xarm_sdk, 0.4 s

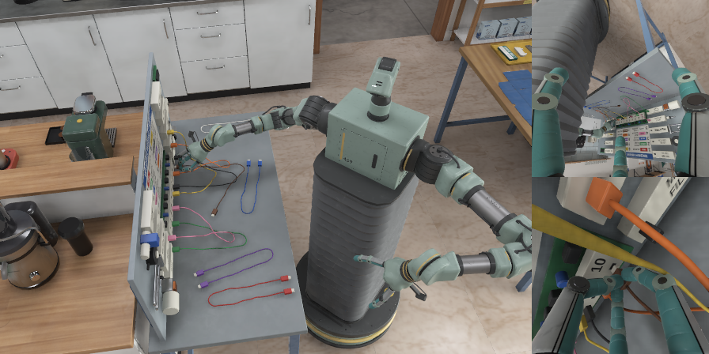R 278 -751 95, 57 -55 -61, -43 43 -79, 5, tips 0 -4 141, 13 3 144, -14 2 145. L 383 230 286, -2 -53 -85, 88 39 -27, 142, tips 0 82 147, 71 -41 147, -71 -41 147. Base. Camera 1083 401 1491, -51 -43 -74, -61 79 -4
right.set_servo_cartesian([278.0, -751.3, 95.0, -127.8, 0.5, -134.2])
right.set_gripper_position(31)
right.move_thumb(0.0, -3.9, 140.6)
right.move_index(13.4, 2.6, 144.5)
right.move_middle(-13.9, 2.2, 144.6)
left.set_servo_cartesian([382.9, 230.0, 285.9, -162.4, 27.2, 122.2])
left.set_gripper_position(850)
left.move_thumb(0.0, 82.0, 146.6)
left.move_index(71.1, -41.0, 146.5)
left.move_middle(-71.1, -41.0, 146.5)
base.move(0.0, 0.0, 0.0)

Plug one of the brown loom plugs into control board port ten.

right.set_servo_cartesian([287.3, -760.2, 95.8, -127.7, 0.4, -134.1])
right.set_gripper_position(117)
right.move_thumb(0.0, 10.7, 130.0)
right.move_index(-18.7, -10.9, 120.1)
right.move_middle(18.3, -11.3, 120.5)
left.set_servo_cartesian([382.6, 230.5, 285.7, -162.4, 27.2, 122.2])
